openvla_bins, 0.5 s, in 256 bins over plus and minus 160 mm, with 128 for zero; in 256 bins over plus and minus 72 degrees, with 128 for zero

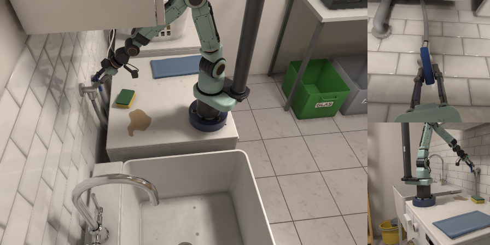R -319 -149 1000, -74 50 46, 31 85 -42, 19. Camera 1215, 0 -65 -76

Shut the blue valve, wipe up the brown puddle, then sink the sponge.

130 153 129 177 94 98 39
